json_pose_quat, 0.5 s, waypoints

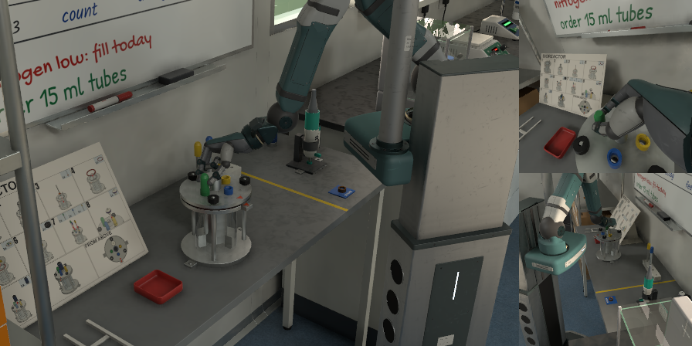R 104 564 214, -44 56 -70, 78 63 1, 9, tips 16 28 124, 16 59 126, 7 45 63. Base. Camera -1306 891 956, 85 -28 -45, -30 -95 2
{"arm": {"position": [0.104, 0.564, 0.214], "rotation": [0.346, -0.398, -0.833, -0.170], "gripper": 0.009, "thumb": [0.016, 0.028, 0.124], "index": [0.016, 0.059, 0.126], "middle": [0.007, 0.045, 0.063]}, "base": [0.000, 0.000, 0.000]}

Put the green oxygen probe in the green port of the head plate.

{"arm": {"gripper": 0.022, "thumb": [0.016, 0.021, 0.124], "index": [0.015, 0.071, 0.125], "middle": [0.007, 0.044, 0.067]}}
